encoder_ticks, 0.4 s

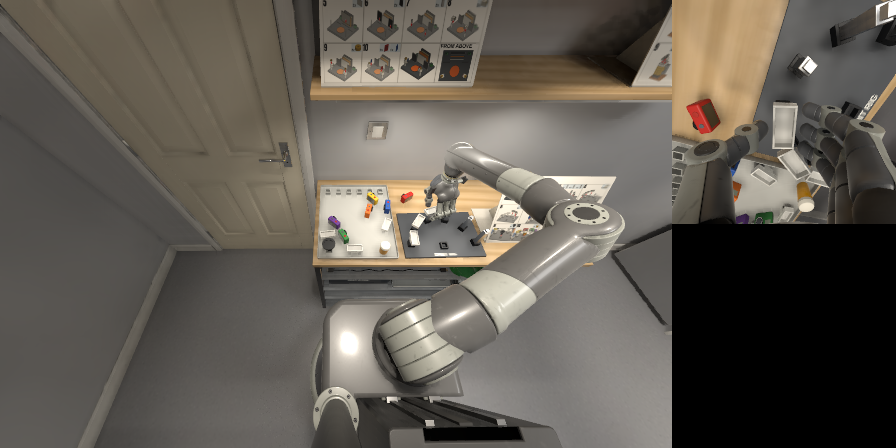R joints 67 76 69 88 131 -87 22, 601 -275 110, -4 -1 -100, -95 -31 5, 42, tips 0 -34 175, 30 32 178, 0 32 178, -30 32 178. Torso joints 881. Base. Camera 11 155 897, 55 -1 -84, -1 -100 0
2810,2911,2836,3045,3543,1058,2302,42,0,-34,175,30,32,178,0,32,178,-30,32,178,881,0,0,2048

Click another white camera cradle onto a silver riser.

2814,2842,2850,3149,3583,1069,2398,41,0,-31,175,30,30,177,0,31,177,-30,31,177,879,0,0,2048
